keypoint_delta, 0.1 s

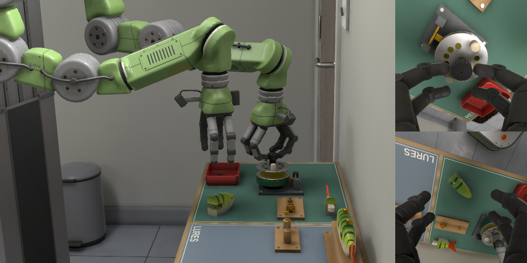R 28 433 1391, 0 100 0, -19 0 98, 86, tips 19 -51 146, 18 51 146, -18 51 147, -18 -51 147. L 158 501 1536, -4 100 6, -88 0 -47, 29, tips 18 23 131, 18 -22 130, -18 -22 130, -18 22 131. Base. Camera 1359, -1 27 96, 100 4 0

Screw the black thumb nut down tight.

R500500500501500495499500504t500500500i500500500m500500500r500500500 L496501496515500480471500508t500495500i500504500m500504500r500496500 B500500500
